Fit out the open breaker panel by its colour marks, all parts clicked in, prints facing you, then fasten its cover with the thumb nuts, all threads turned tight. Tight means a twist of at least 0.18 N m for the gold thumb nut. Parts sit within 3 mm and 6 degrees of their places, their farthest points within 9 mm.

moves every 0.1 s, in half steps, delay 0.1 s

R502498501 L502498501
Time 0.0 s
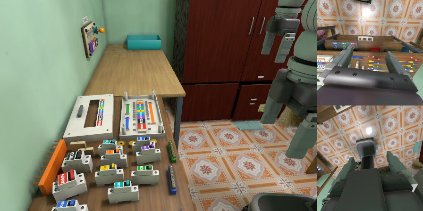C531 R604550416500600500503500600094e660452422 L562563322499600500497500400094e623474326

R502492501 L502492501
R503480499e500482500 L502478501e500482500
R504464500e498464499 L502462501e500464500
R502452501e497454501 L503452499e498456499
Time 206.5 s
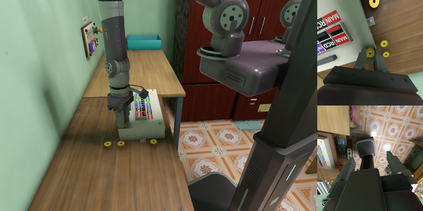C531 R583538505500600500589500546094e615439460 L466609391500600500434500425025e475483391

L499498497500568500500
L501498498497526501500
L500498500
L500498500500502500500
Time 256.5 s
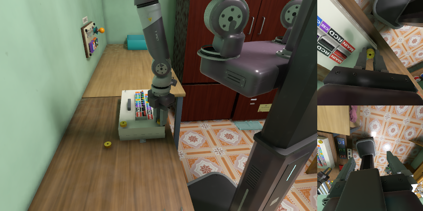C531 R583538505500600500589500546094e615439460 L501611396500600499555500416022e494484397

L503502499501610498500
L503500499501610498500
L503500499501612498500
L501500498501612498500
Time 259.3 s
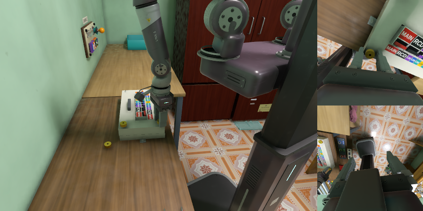C531 R583538505500600500589500546094e615439460 L501611396500600500444500583037e493485396

L501500498500394500500
Re500498500 L501500498497394501500e506500501
L503498499497394501500
L502498501500394500500
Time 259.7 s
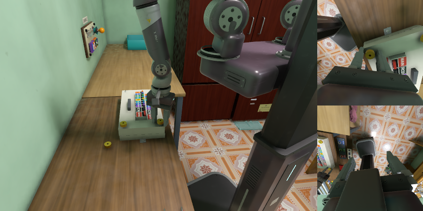C531 R583538505500600500589500546094e615439460 L501611396500600500402500519037e494485396

L502498501500394500500
L501498498498394499500
L503498499498394499500
L503500499500394500500
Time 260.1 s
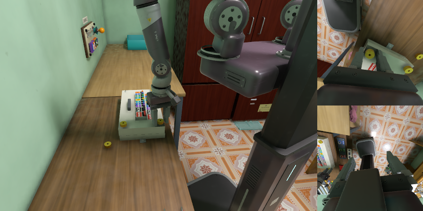C531 R583538505500600500589500546094e615439460 L501611396500600500417500444037e494485396

L503500499499394502500
L501498498499394502500
L503498499500394500500
L502498501500392500500
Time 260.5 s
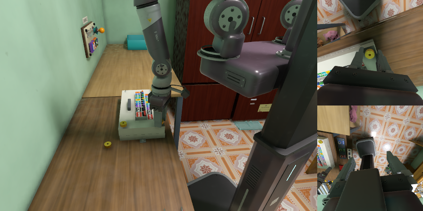C531 R583538505500600500589500546094e615439460 L501611396500600500481500402037e494485396

L502498501500394500500
L501498498500394500500
L501500498500394500500
L503500499498394499500
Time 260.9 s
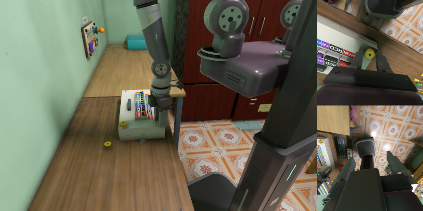C531 R583538505500600500589500546094e615439460 L501611396500600500556500417037e494485396

L502498501498394499500
L502498501499394502500
L500498500499394502500
L503498499500392500500
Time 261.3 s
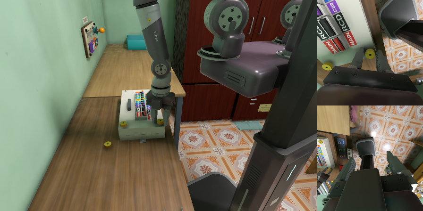C531 R583538505500600500589500546094e615439460 L501611396500600500600500491037e494485396

L501498498500392500500e504500498
L501498498499394502500
L503498499499394502500
L502498501500394500500
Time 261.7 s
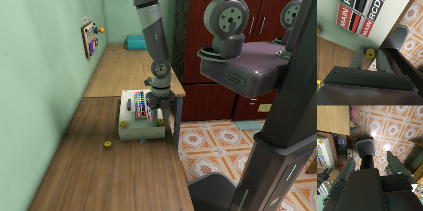C531 R583538505500600500589500546094e615439460 L501611396500600500583500556037e494485396

L502500501498418499500
L503500499498458499500
hold
hold
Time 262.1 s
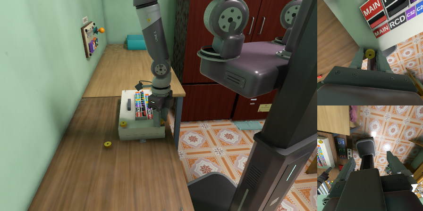C531 R583538505500600500589500546094e615439460 L501611396501600500556500583037e494485396

hold
L500498500502502501462
hold
L501498498500500500500
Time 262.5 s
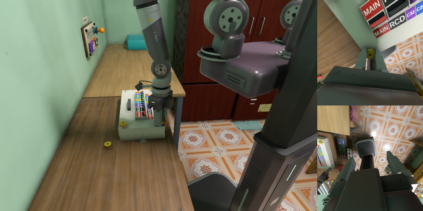C531 R583538505500600500589500546094e615439460 L501611396500600500556499583023e494485396

hold
L501498498500524500500
L501498498500564500500
L501498498500594500500
L501498498502604501500
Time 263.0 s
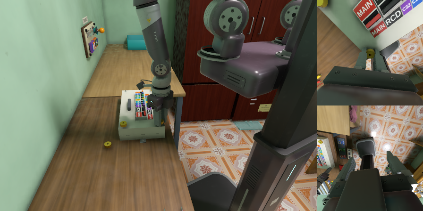C531 R583538505500600500589500546094e615439460 L501611396501600500578500562022e494485396

L501498498502606501500
L501498498502606501500
L501498498503606499500
L503498499503606499500
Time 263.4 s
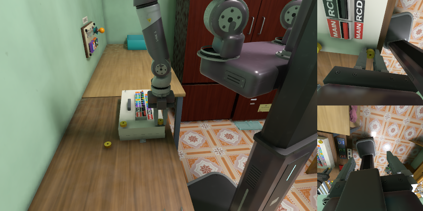C531 R583538505500600500589500546094e615439460 L501611396500600499599500489022e494485396

L503498499503606499500
L503498499501606498500
Re500498500 L503498499501606498500e505498499
L501498498501606498500
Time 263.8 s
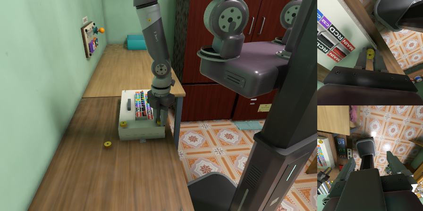C531 R583538505500600500589500546094e615439460 L501611396500600499563500423022e494485397

L501498498501608498500
L501498498503606499500
L501498498503604499500
L501498498502606501500
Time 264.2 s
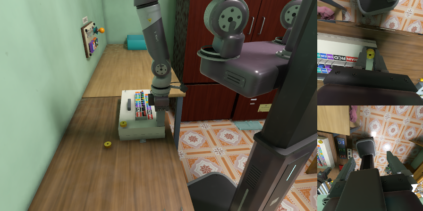C531 R583538505500600500589500546094e615439460 L501611396500600500490500401022e494485396

L501498498502606501500
L501498498502606501500
L501498498503606499500
L501496498503606499500
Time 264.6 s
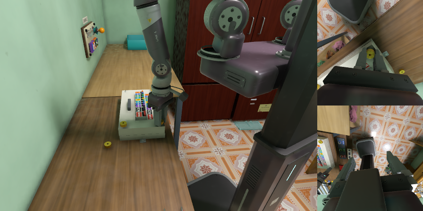C531 R583538505500600500589500546094e615439460 L501611396500600499423499436022e494485397

L501496498502606501500
L501496498500606500500
L501496498503606499500
L501496498503606499500
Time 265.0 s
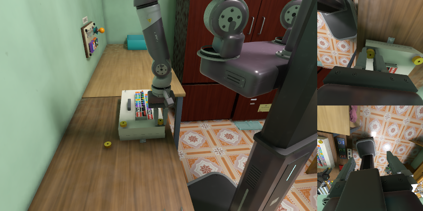C531 R583538505500600500589500546094e615439460 L501611396500600500400500509022e494485396

L501496498500606500500
L501496498500606500500
L501496498502606501500
L501496498502606501500
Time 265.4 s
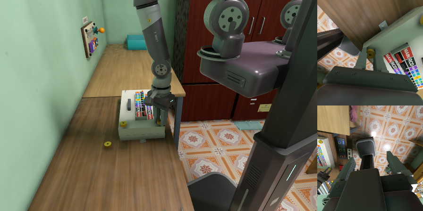C531 R583538505500600500589500546094e615439460 L501611396500600500436500576022e494485396

L501496498502582501500
L501496498502540501500
hold
hold
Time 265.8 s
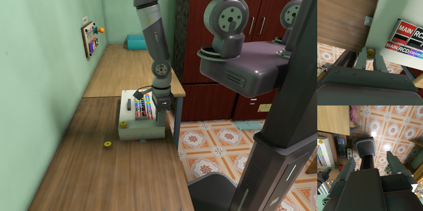C531 R583538505500600500589500546094e615439460 L501611396500600500477500597022e494485396

L501496498500500500515
hold
hold
hold
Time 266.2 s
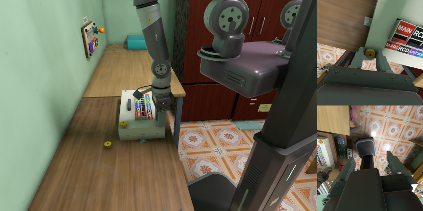C531 R583538505500600500589500546094e615439460 L501611396500600500478500597037e494485396

L503500499502492501500
L503500499500456500500
L503498499500418500500
L502498501500398500500
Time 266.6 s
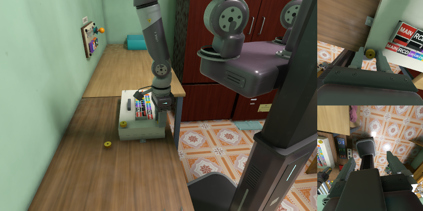C531 R583538505500600500589500546094e615439460 L501611396500600500457500590037e494485396

L502498501500394500500
L503498499498392499500
L501498498498392499500
L500498500498394499500
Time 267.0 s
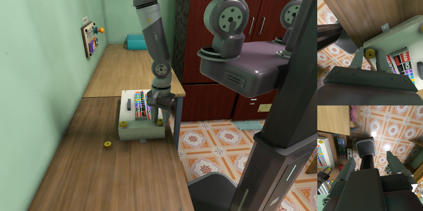C531 R583538505500600500589500546094e615439460 L501611396500600500406500534037e493485396

L500498500499394502500
L503498499499394502500
L503498499500394500500
Re500498500 L503498499500392500500e507500500
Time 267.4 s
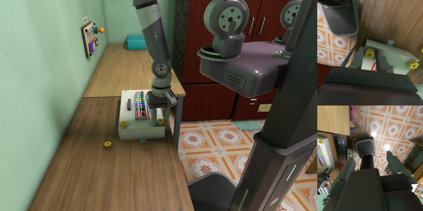C531 R583538505500600500589500546094e615439460 L501611396500600500409500458037e493485396

L501500498498394499500
L503498499498394499500
L502498501500394500500
L502498501499394502500
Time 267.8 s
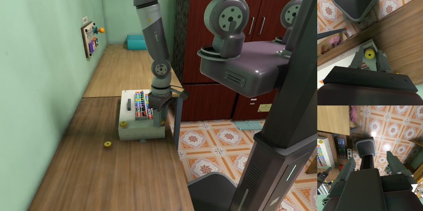C531 R583538505500600500589500546094e615439460 L501611396500600499466500406037e494485396

L501500498499394502500
L501500498500394500500
L503498499500394500500
L503498499500392500500
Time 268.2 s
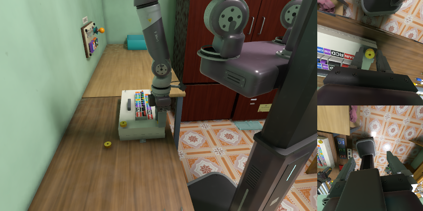C531 R583538505500600500589500546094e615439460 L501611396500600500542500409037e494485396

L502498501500392500500
L500498500498394499500
L501498498498394499500
L503498499499392502500
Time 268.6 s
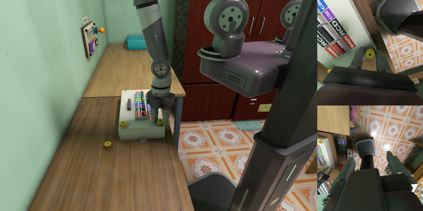C531 R583538505500600500589500546094e615439460 L501611396501600500594499465037e494485396

L503498499499392502500
L503498499500394500500e504500500
L502500501500394500500
L502500501499394502500
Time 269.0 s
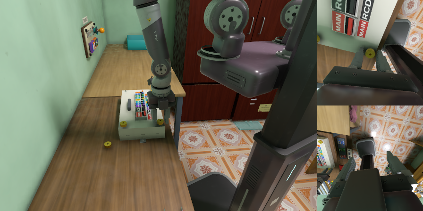C531 R583538505500600500589500546094e615439460 L501611396500600500586499551037e494485396

L501498498497400501500
L501498498500436500500
hold
hold
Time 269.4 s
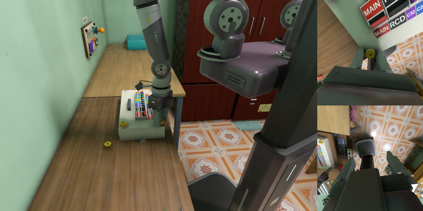C531 R583538505500600500589500546094e615439460 L501611396500600501553500585037e494485396

hold
L502498501500500500462
hold
hold
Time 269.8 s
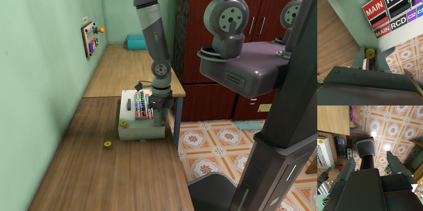C531 R583538505500600500589500546094e615439460 L501611396500600501553499585023e494485396

hold
L501498498500524500500
L501498498500566500500
L501498498500596500500
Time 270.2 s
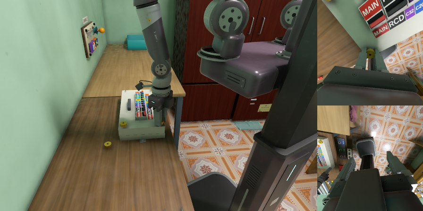C531 R583538505500600500589500546094e615439460 L501611396500600500576500565022e494485396

L501498498500604500500
L501498498502606501500
L501498498502606501500
L501498498503608499500
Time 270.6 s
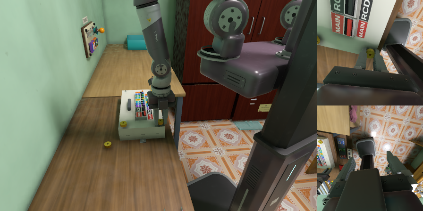C531 R583538505500600500589500546094e615439460 L501611396500600500600500502022e494485396

L501498498503608499500
L503498499501608498500
L503498499500606500500
L503498499501606498500
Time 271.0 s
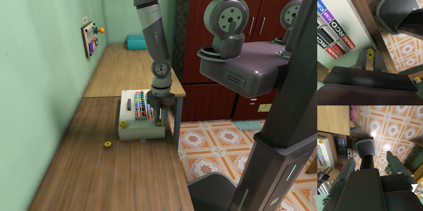C531 R583538505500600500589500546094e615439460 L501611396500600499565500424022e494485397

Re500498500 L503498499501606498500e505498499
L501498498503608499500
L501498498503606499500
L501498498500606500500
